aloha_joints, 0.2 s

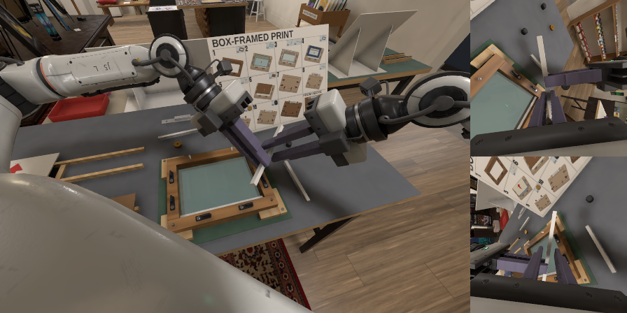R joints 101 32 -99 107 -65 42 65, 420 74 121, 0 70 -71, 0 -71 -70, 30. L joints 84 64 -79 121 -62 59 51, 380 86 122, 0 -71 -70, 0 -70 71, 11. Torso joints 308. Base. Camera 139 34 423, 58 28 -77, 44 -90 0
[1.469, 1.113, -1.379, 2.120, -1.088, 1.026, 0.897, 0.09, 1.765, 0.561, -1.727, 1.870, -1.132, 0.736, 1.143, 0.23, 0.308, 0.000, 0.000, 0.000]

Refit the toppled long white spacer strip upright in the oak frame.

[1.469, 1.114, -1.379, 2.120, -1.088, 1.026, 0.896, 0.06, 1.763, 0.560, -1.731, 1.874, -1.140, 0.726, 1.147, 0.06, 0.308, 0.000, 0.000, 0.000]
